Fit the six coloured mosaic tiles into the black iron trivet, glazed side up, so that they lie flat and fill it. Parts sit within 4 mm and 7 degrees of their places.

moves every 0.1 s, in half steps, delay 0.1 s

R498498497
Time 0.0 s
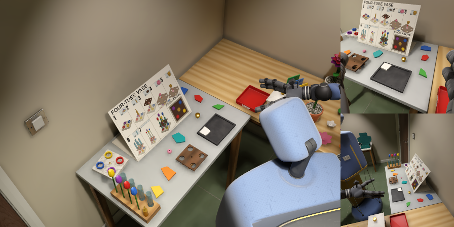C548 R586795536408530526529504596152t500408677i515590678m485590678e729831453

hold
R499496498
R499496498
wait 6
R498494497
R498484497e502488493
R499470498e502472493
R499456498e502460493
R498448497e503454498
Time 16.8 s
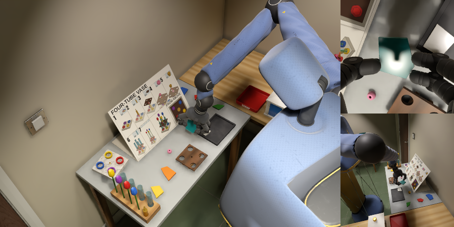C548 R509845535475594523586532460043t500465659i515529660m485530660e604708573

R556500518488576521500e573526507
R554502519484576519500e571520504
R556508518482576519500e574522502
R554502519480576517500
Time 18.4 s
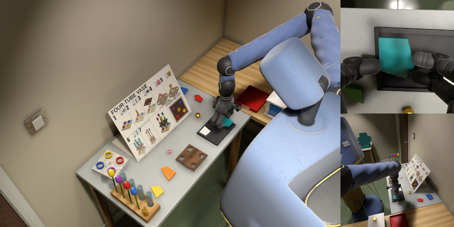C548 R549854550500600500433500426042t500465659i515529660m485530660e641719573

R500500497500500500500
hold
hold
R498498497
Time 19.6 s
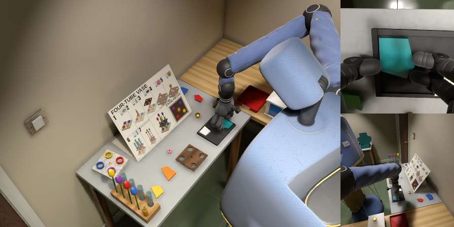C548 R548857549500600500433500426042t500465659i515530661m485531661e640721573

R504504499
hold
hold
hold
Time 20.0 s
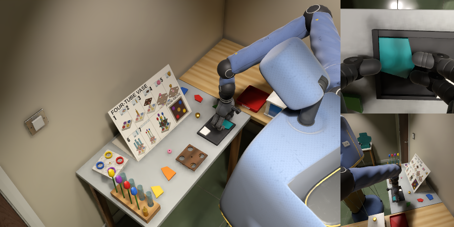C548 R549858550500600500433500426042t500465659i515530661m485531661e641721572

Rt500507497i500494498m500495498
Rt500502499i500498499m500498499
Rt500499501i500501500m500501500
Rt500498503i500502500m500502500
hold
Rt500499501i500505500m500504500
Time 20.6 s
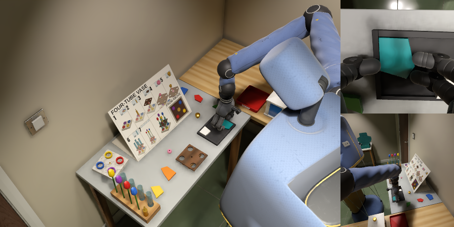C548 R549858550500600500433500426045t500464661i515531661m485532661e641721572

Rt500500499
R500494497
R500488497
R499478498t500500499
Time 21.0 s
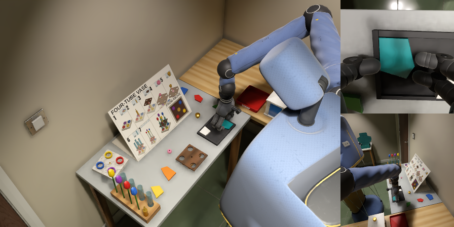C548 R549857549500600500433500426048t500464660i515535661m485535661e641721572

R499472498t500500499
R498480497
Ri500499500
R500498497
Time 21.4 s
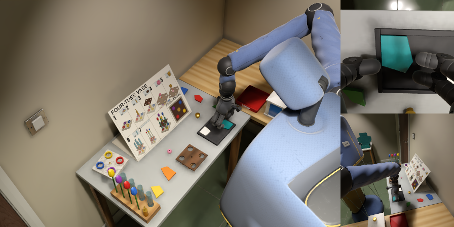C548 R549854549500600500433500426048t500464659i515535661m485535661e641719572

hold
R500494500t500503499i500496499m500496499
R498482507504494502500t500501500i500498500m500498500e507486500
R496474518510486507500t500502500e519476498
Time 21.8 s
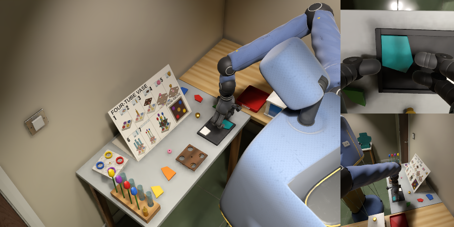C548 R549853550499600501434500425044t500466659i515533660m485533660e642718572

R495480536520472510500i500497500m500497500e529486495
R495494554528458511500t500508500i500494500m500494500e537500492
R493498570525444503500t500507500e525494496
R492500579516438495500i500494500m500494500
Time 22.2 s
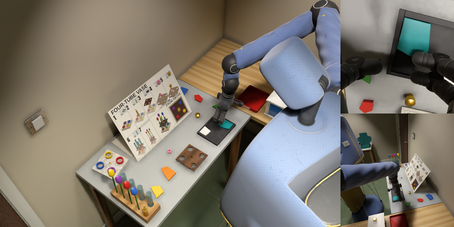C548 R548851561492599515457510410035t500471659i515528661m485528660e647715572

R489496578500442490500t500499499i500499499m500499499
R492496569486450485500t500502498i500497498m500497498
R491496557481462484500t500501500i500499500m500499500e458480507
R492496546482474486500t500501500i500498500m500498500
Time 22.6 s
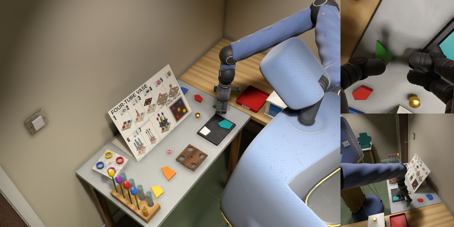C548 R546851576496600506494506400029t500473658i515525659m485525659e643711573

R494498535488486491500t500503499i500495499m500495499
R495500524495494496500t500501500i500499500m500499500
Rt500500501i500501501m500501501
R500498500
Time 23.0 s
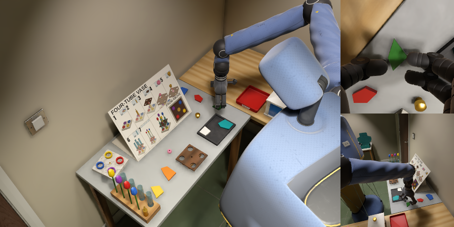C548 R545851582500600500501500400026t500474658i515523660m485523660e638711573

hold
Ri500501500m500501500
R499500498
R500512500
R500524500
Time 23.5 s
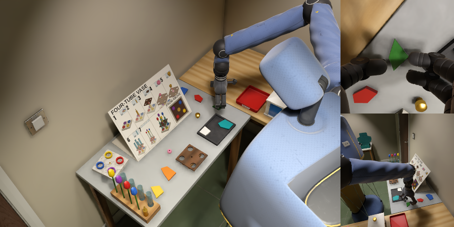C548 R545852582500600500501500400029t500474659i515525660m485525660e638711573

R499528498
R499526496
R499520496
R500514497
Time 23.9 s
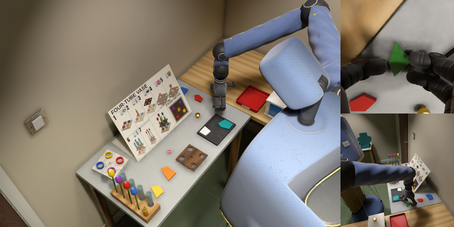C548 R545858582500600500500500400029t500474659i515525660m485525660e636715573

R500508497
R500504497
R499500498
hold
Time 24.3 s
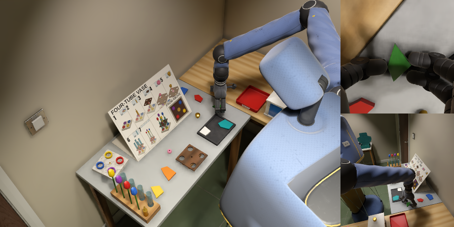C548 R545860582500600500500500400029t500474659i515525660m485525660e636716573

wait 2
Rt500505500i500495500m500495500
hold
Rt500505500i500495500m500495500
Rt500499500i500499500m500499500
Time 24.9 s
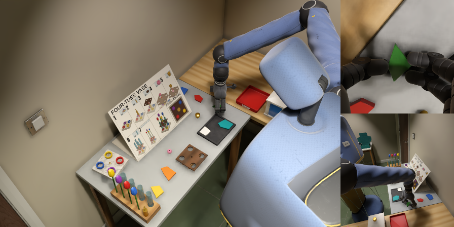C548 R545860582500600500500500400023t500477659i515522661m485522661e636716573

Rt500502498i500497498m500497498
Rt500505496i500495497m500495497
Rt500508495i500493496m500493496
hold
Rt500509496i500493497m500493497
hold
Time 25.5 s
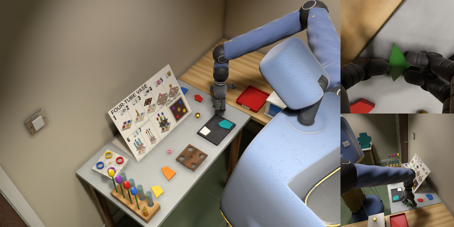C548 R545860582500600500500500400023t500476659i515521660m485522660e636716573

hold
R500496497
R500494497
R500492497
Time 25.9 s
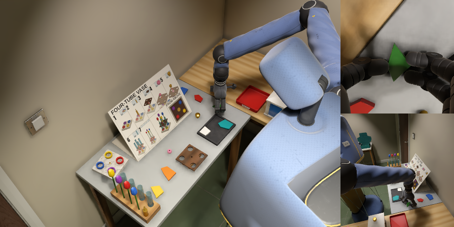C548 R545860582500600500500500400023t500476659i515521660m485522660e636716573

R499488498
R499484498
R499478496
R497462490504508502500e510482500
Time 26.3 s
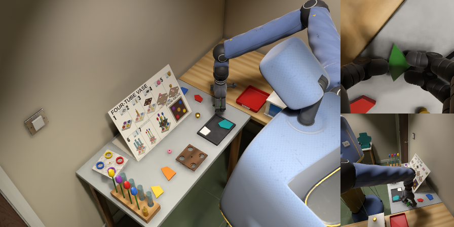C548 R545858582500600500500500400023t500476659i515521660m485522660e637715573

R493448480509520506500e522476499
R489448468517540512500
R486460455520558517500
R481474444518568521500
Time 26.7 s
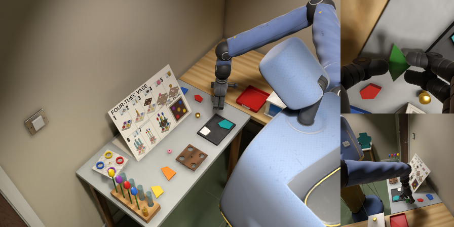C548 R543848577494599512474509404023t500476659i515521660m485522660e643712572

R477482440513574523500e514522499
R475492437503578523500e501522502
R472498436493578520500e486526501
R472506436485578514500e474532505
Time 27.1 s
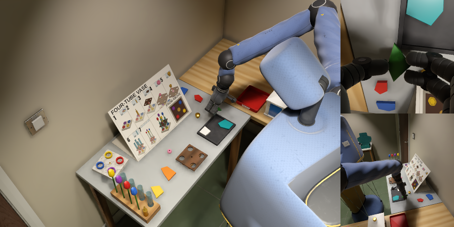C548 R538846565487597520426504433023t500476659i515521660m485522660e643716572

R473510438479576508500e465532504
R475512444476574501500e456524505
R477512450474568495500
R476514455476558491500
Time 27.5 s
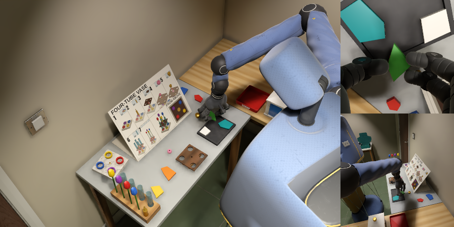C548 R533849553493599509402495480023t500476659i515521660m485522660e633721573

R480516460480546490500
R485516471487530492500
R493518480495514496500
R494512489499504498500
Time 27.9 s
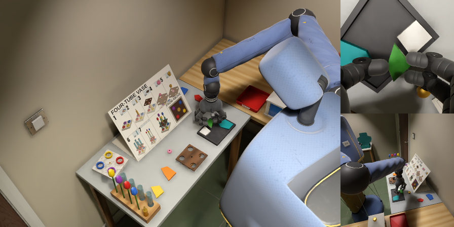C548 R530853547500600500400500504023t500476659i515521660m485522660e625726573

hold
R499498498500500500500
hold
hold
R500498497
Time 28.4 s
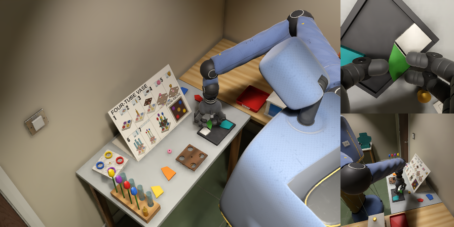C548 R530854547500600500400500504023t500476659i515521660m485522660e625727573

R502500496500498500500
R503502498
R502504499
R500506497
R499506496
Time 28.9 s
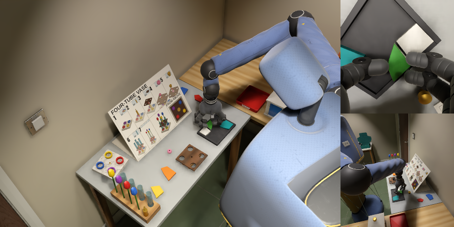C548 R530856547500600500400500503023t500476659i515521660m485522660e625728573

R500504497
R500504497
R498502497e500502500
R496500498e496498501
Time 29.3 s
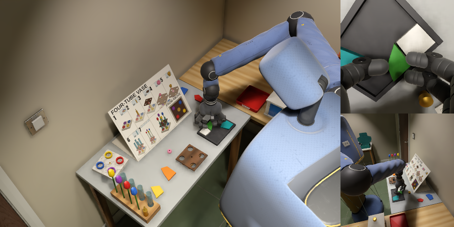C548 R530857546500600499400500503023t500476659i515521660m485522660e624729573

hold
hold
hold
hold
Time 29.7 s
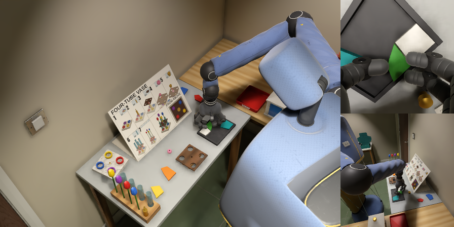C548 R530857547500600500400500503023t500476659i515521660m485522660e624728573

R498498497t500507496i500495498m500495498
Rt500502499i500498500m500498500
Rt500499500i500501500m500501500
Rt500497500i500502500m500502500
Ri500503500m500503500
Ri500503500
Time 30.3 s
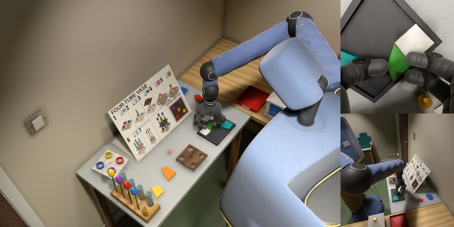C548 R530857546500600500400500503025t500475659i515522660m485523660e624728573

hold
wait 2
R500492497
R500486497
R499478498
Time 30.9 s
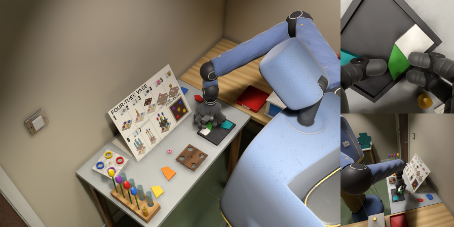C548 R530857546500600500400500503028t500474659i515525660m485525660e624728573

R499474498
R499480498
hold
R500498497
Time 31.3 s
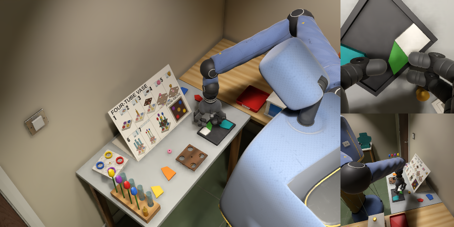C548 R530853546500600500400500503028t500474659i515525660m485525660e624726573

hold
R499494496t500497500i500503500m500503500
R494474492t500490501i500512502m500512502
R487454482502494503500t500487508i500515512m500515512
R471446459509478508500t500484514e484470502
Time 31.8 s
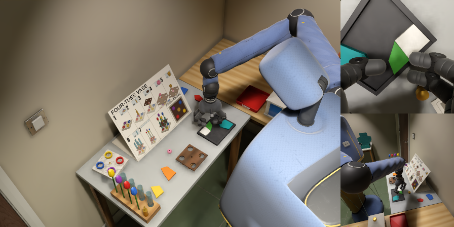C548 R529850546500600500400500503040t500468659i515531662m485530662e624724574

R460448437517460512500i500506508m500506508
R453460428522444513500i500505505m500506505
R451474429526434515500t500495504i500504503
R452486431528430514500t500499501
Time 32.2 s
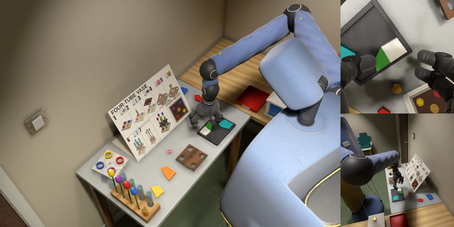C548 R520841534489599511405493471065t500455674i515542673m485542673e616720574

R455490431530430513500t500501499e459510499
R454494429530430510500t500502498e450510497
R450496427530428507500t500501499e445514494
R449498426526426501500e440510490
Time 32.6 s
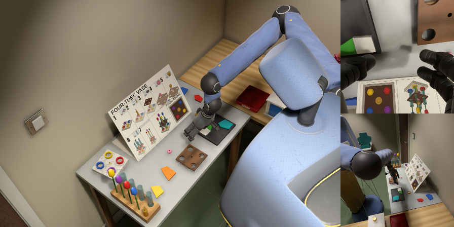C548 R510839520473594522432497426067t500455673i515544675m485545675e603721573

R447500427524426495500
R447502427523426490500
R448502424522426489500
R446504425522428489500e423502481
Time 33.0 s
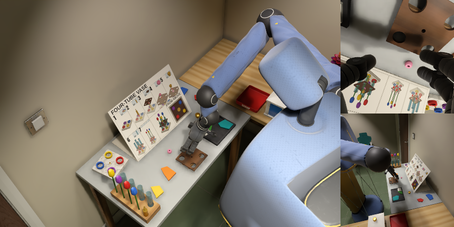C548 R499840506465591521480515403068t500454673i515544675m485545675e586722569

R447506427520428487500e419496476
R446506428518426484500e419490473
R447506430514426479500
R446504433509428473500
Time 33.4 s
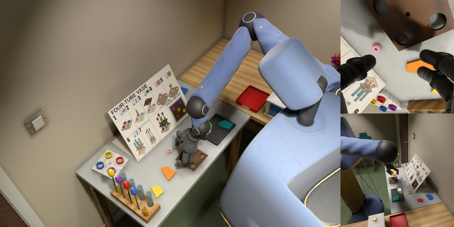C548 R488842491465593515534527410068t500454673i515544675m485545675e566720563

R446506433506430468500
R446506435505430466500
R448508434503430468500e399476443
R448508434500434470500
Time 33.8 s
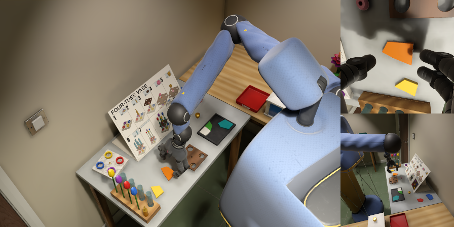C548 R477844477482598506579518441068t500454673i515544675m485545675e545716552

R448508434498440471500
R453510441497454480500
R457512447498472487500
R471514462498486494500
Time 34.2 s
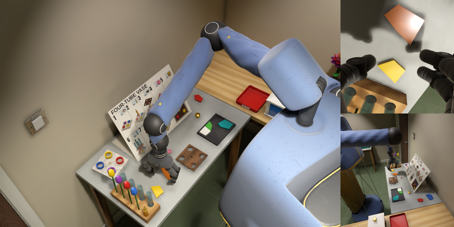C548 R467846465499600500597501476068t500454673i515544675m485545675e527715538

R483514475
R494508489501498502500
hold
hold
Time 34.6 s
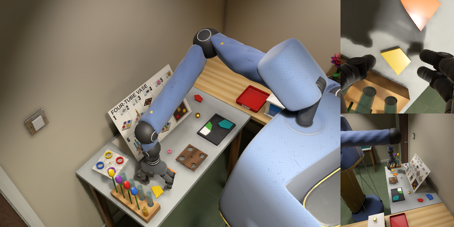C548 R464849460500600500598500480068t500454673i515544675m485545675e524717535

hold
R499498498
R499504498
R499518498
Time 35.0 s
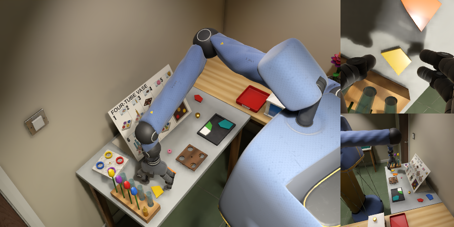C548 R464849460500600500598500480068t500454673i515544675m485545675e524717535

R500528497
R499528496
R499524496
R500518497
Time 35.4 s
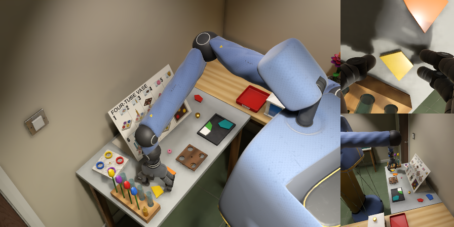C548 R463855460500600500598500480068t500454673i515544675m485545675e523721534

R502512499
R502508499500500500500
R503504498500504500500
R509500496500510500500
